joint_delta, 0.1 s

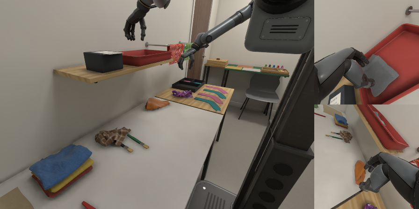R joints 37 102 -67 127 81 -21 0, 472 -315 1119, -1 -1 -100, 77 64 -1, 45, tips 17 16 124, 26 77 125, 6 78 124, -15 78 121. L joints 90 48 -81 101 62 -71 76, 649 18 1312, -1 0 -100, -100 4 1, 52, tips 17 -12 123, 27 -80 125, 6 -81 125, -16 -81 121. Torso joints 905. Base. Camera 113 689 1317, 46 -77 -43, -85 -52 2

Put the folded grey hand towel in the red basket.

R501498500498503499497501t500500500i500500500m500500500r500500500 L501473498457503499498491t500495500i500503500m500502500r500503500 B500500500
